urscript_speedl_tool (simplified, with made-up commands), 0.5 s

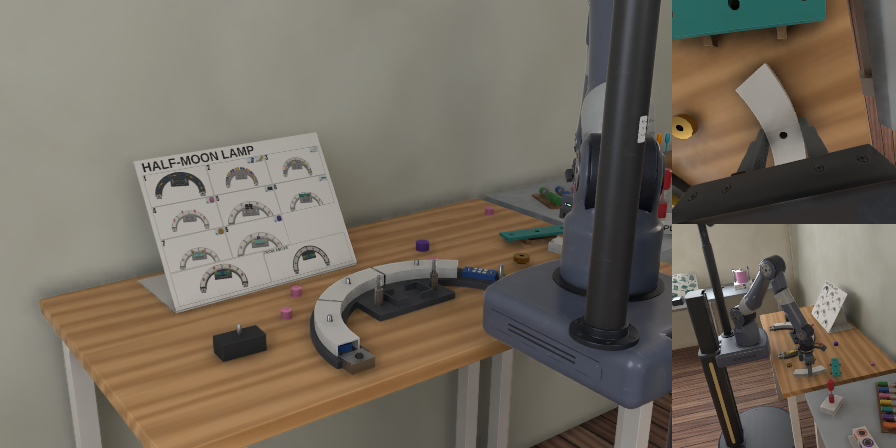R 494 596 1557, -1 100 0, 88 1 47, 43. Base. Camera 612, 0 32 95, 100 1 0

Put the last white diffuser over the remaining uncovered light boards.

speedl(in_tool([-0.007, -0.072, -0.127, 0.00, 0.00, -0.23]), a=5)
rq_move(163)
set_base([0.000, 0.000, 0.000])
